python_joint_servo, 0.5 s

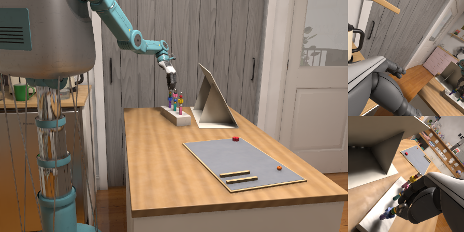R joints 42 7 7 44 -29 -108 124, 449 -405 156, 0 0 -100, -73 -69 -1, 6, tips 15 37 124, 24 57 125, 6 59 125. L joints -19 29 20 111 96 -67 12, 325 252 299, -8 -92 -37, -99 4 12, 96, tips 15 12 123, 21 -106 124, 4 -106 125. Torso joints 585. Base. Camera -1132 -957 463, 91 31 -27, 32 -95 2
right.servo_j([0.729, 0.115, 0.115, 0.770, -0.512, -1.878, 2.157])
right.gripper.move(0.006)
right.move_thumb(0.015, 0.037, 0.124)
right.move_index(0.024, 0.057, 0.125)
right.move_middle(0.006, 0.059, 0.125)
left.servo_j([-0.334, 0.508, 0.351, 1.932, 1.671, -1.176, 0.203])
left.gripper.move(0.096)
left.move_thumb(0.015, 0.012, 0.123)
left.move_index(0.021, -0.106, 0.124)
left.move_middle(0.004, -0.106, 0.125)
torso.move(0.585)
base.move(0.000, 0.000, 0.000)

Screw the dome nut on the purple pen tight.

right.servo_j([0.716, 0.116, 0.108, 0.794, -0.512, -1.881, 2.139])
right.move_thumb(0.015, 0.036, 0.124)
right.move_index(0.024, 0.058, 0.125)
right.move_middle(0.007, 0.060, 0.125)
